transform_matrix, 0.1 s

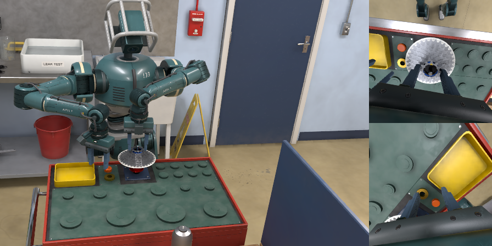R 452 -219 1037, 0 -1 -100, -69 -72 0, 54. L 440 -63 1084, 0 0 -100, 26 97 0, 51. Base. Camera 1816 -495 1898, -82 37 -43, 37 92 9
right matrix: 0.719 -0.695 0.002 0.452 -0.695 -0.719 -0.005 -0.219 0.005 0.002 -1.000 1.037; gripper: 0.054
left matrix: -0.966 0.259 0.002 0.440 0.259 0.966 0.000 -0.063 -0.002 0.000 -1.000 1.084; gripper: 0.051
base: 0.000 0.000 0.000

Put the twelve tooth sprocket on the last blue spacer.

right matrix: 0.719 -0.695 0.002 0.452 -0.695 -0.719 -0.005 -0.219 0.005 0.002 -1.000 1.038
left matrix: -0.966 0.259 0.001 0.439 0.259 0.966 0.001 -0.063 -0.001 0.001 -1.000 1.082; gripper: 0.042
